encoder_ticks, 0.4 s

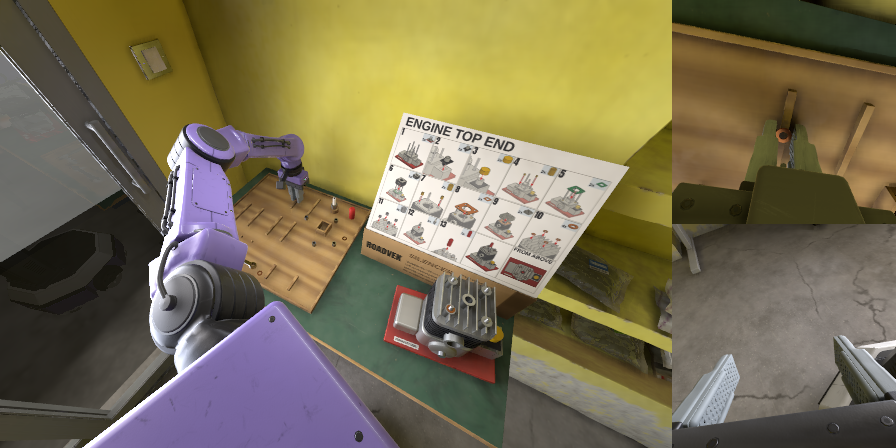R joints 16 27 53 51 -59 -52 37, -101 -287 486, -82 0 -57, 0 100 0, 94. L joints 116 69 22 62 -39 -68 16, 447 647 847, 0 0 -100, 34 -94 0, 16. Torso joints 777. Base. Head 48 50. Camera 102 57 1489, 43 47 -77, 74 -68 0
2234,2351,2647,2632,1378,1459,2464,94,3366,2833,2300,2751,1608,1272,2232,16,777,0,0,2048,2589,2616

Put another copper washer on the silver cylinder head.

2234,2351,2647,2631,1378,1459,2464,94,3414,2847,2285,2773,1588,1249,2255,12,777,0,0,2048,2588,2616
